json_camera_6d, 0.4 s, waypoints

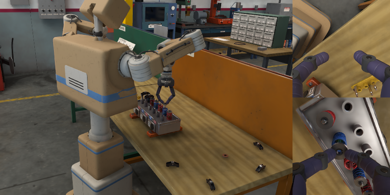R 104 21 1522, -3 93 37, -100 -5 6, 12, tips 0 -16 145, 0 13 146. L -284 -131 1802, -2 93 37, 16 -36 92, 37, tips 0 27 146, 0 -26 146. Base. Camera 750, 3 -93 -37
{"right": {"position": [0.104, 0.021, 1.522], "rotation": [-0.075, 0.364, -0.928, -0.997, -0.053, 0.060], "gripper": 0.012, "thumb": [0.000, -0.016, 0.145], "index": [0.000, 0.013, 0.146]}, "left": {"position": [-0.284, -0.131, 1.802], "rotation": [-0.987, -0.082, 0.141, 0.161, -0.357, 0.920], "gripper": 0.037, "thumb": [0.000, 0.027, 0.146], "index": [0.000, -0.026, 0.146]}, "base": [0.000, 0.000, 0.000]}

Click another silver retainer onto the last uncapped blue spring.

{"right": {"position": [0.104, 0.031, 1.528], "rotation": [-0.075, 0.364, -0.928, -0.997, -0.038, 0.065], "gripper": 0.000, "thumb": [0.000, -0.005, 0.140], "index": [0.000, -0.003, 0.138]}, "left": {"position": [-0.284, -0.131, 1.802], "rotation": [-0.987, -0.083, 0.140, 0.161, -0.358, 0.920], "gripper": 0.037, "thumb": [0.000, 0.027, 0.146], "index": [0.000, -0.026, 0.146]}, "base": [0.000, 0.000, 0.000]}
